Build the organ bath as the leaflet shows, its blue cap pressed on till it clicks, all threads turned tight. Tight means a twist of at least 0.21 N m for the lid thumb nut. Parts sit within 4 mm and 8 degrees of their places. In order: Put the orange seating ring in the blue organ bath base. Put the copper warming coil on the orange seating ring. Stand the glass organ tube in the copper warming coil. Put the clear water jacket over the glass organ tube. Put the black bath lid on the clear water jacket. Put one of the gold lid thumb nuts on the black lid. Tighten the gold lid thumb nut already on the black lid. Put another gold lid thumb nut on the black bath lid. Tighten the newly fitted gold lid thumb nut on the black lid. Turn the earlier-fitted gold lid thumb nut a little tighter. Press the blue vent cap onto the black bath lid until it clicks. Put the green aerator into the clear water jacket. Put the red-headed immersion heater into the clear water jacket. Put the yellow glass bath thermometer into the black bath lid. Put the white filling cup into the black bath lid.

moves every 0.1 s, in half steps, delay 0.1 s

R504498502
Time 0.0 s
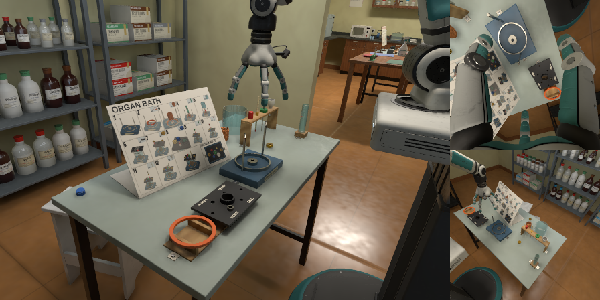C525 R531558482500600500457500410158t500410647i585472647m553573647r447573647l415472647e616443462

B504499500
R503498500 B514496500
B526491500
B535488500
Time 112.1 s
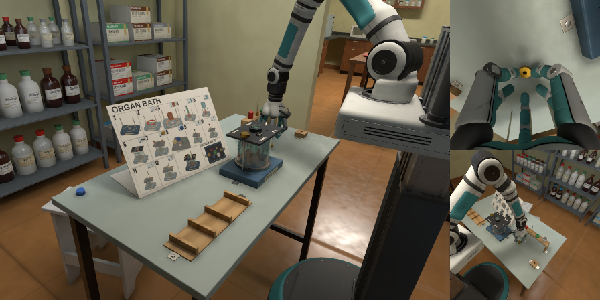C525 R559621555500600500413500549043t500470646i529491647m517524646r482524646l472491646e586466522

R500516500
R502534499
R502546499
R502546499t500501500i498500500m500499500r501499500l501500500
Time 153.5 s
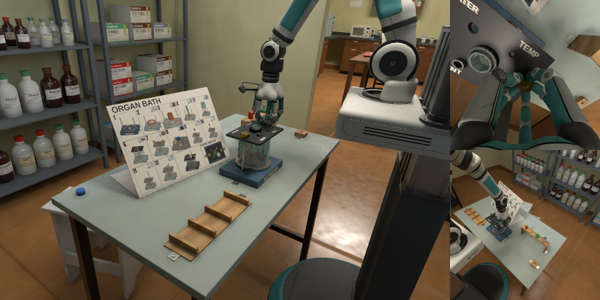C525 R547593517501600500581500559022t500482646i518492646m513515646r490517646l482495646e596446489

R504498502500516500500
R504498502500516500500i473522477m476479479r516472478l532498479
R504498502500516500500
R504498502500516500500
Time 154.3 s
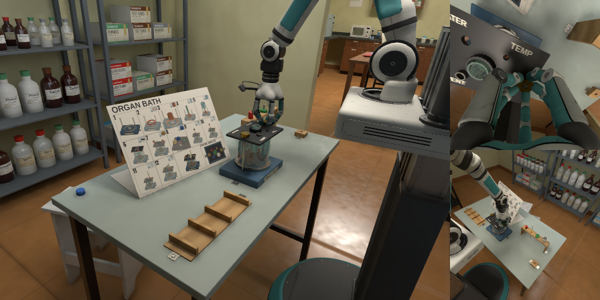C525 R547593517501600500590499543022t500482646i518493646m513514646r490517646l482495646e596446489

R504498502500516500500
R504498502500518500500
R502498503501520502500t501521487i473510480m474481479l533496478
R503498500500500500500i472506481r514473479
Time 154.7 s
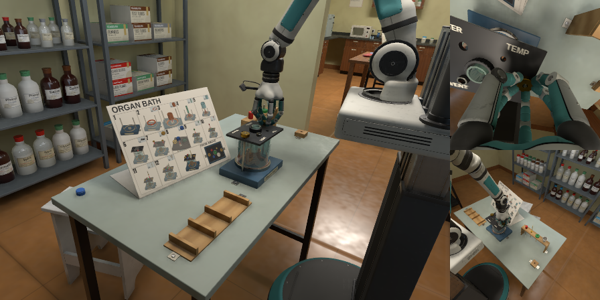C525 R547593517500600500595500533021t500481646i519505644m512514646r490515646l482495646e596446489

Ri472504481m475481479l533497478
Rt501522486i471503481
Rt501522486i471502482l532499478
Rt501522486i471501482r516475480
Rt501522487i472502482m477481480r515476481l531501479
Rt500511494i486501493m489490492r508488492l516501492
Rt500501500i500501500m500500501r500499500l501500500
Rt500499500i501500500m500501500r499500500l500499500
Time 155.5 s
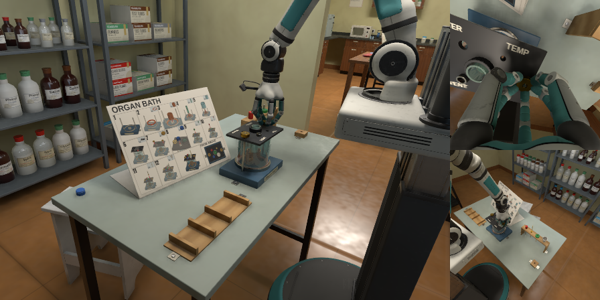C525 R547593517501600500593500537022t500480646i519503645m512514646r489515646l482494646e596446489

Rm500501500r499500500l500499500
Rt500499499i500500499m499501499r499500499l500499499
Rt500499499i500500499m500501499r499501499l499499499
Rt500495499i504497499m502504499r497504499l495497499
Rt500491501i509493501m505509500r494509500l490496500
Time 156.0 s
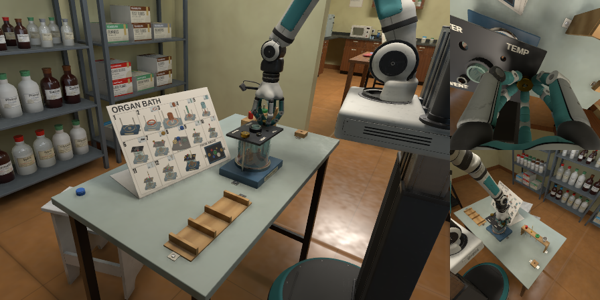C525 R547593517501600500593499536027t500477646i522503645m513517646r488517646l480494646e596446489

Rt500493500i508489501r495507500l491497500
Rt500496501i505491502m503505501r496505501l495498501
Ri501494501
Ri500497501
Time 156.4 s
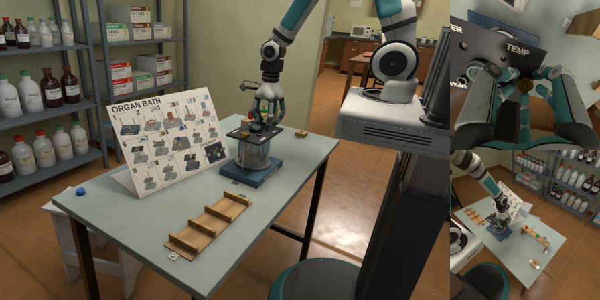C525 R547593517501600500593499536044t500470646i529493646m518524646r483524646l471490646e596446489

hold
Rl500501500
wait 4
R501500502
hold
R503500500
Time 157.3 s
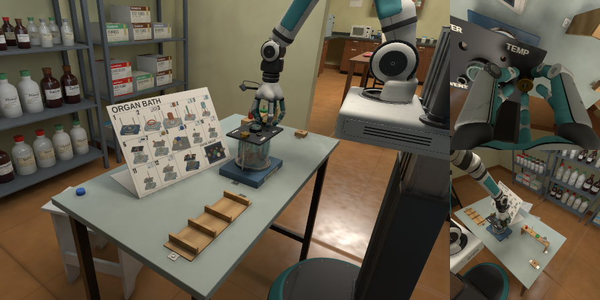C525 R547593517501600500593499536044t500470647i529491647m518524646r482524647l471491647e596446489

hold
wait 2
R503490500
R503478500
R502470499
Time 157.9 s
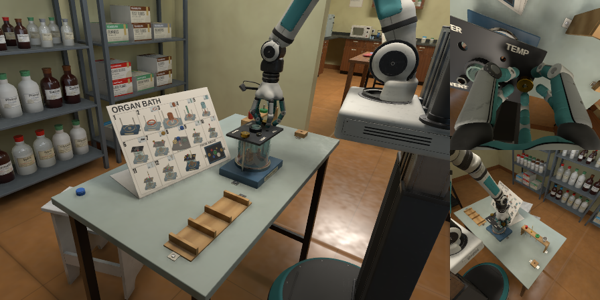C525 R547592517501600500593499536044t500470647i529491647m518524646r482524647l471491647e598445488

R501466494500496500500t500502500i498500500m499499500r501499500l502500500
R500462483500478500500t500503499i496501499m498497499r503497499l504501499
R498462467500454500500t500509496i488503495m493490495r508490495l512504495
R498468452500426500500t500501499i498500499m499499499r501499499l502501499
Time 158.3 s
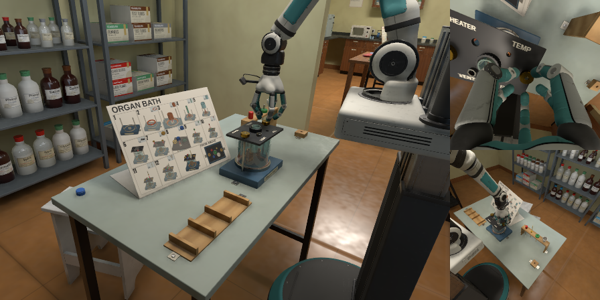C525 R546585515501600500589499546040t500472646i527491646m517523646r483523646l473491646e604443484

R495474445500404500500t500499501i501499501m501501501r499501501l498499501
R491478443498394501500
R487480443497392500500
R479480446499392498500
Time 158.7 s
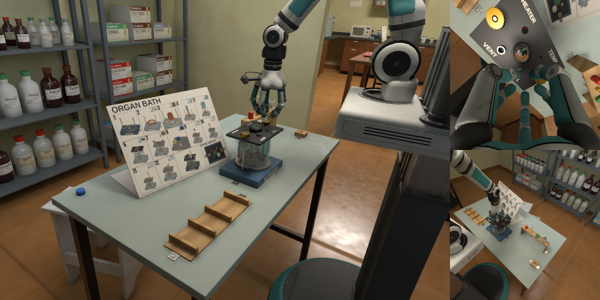C525 R545579503500600501538499593038t500472646i526491646m516522646r484522646l474491646e609441478

R471480452500392500500i501500500
R464480457498392501500
R456480462497392500500
R452488468497392500500
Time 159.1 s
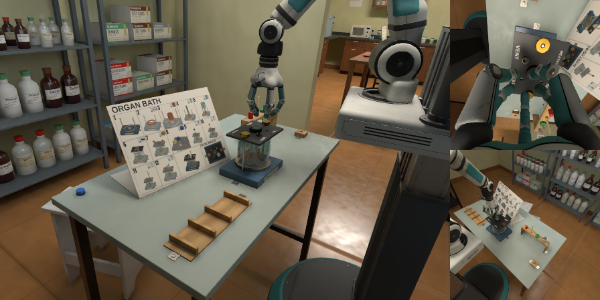C525 R538575492500600501460499592039t500472647i526491646m516522646r484522647l473491647e608441476

R450500472498392501500
R458520479498392501500
R468540483500396500500
R480552490500414500500
